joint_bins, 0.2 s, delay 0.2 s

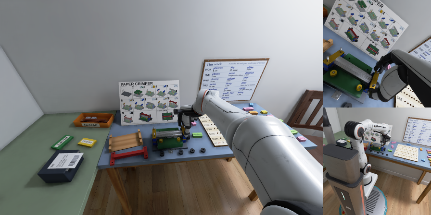R joints 11 -14 121 2 43 -29, 545 -37 92, 1 4 -100, 100 -1 1, 67, tips 21 20 177, 34 108 178, 9 108 178, -14 61 79, -32 59 72. Torso joints 290. Base. Camera 29 147 577, 84 -9 -54, -11 -99 0

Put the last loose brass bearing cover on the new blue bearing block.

128 128 130 129 125 129 97 128 128 128 128 128 128 128 128 128 128 128 128 128 128 128 128 128 128 128
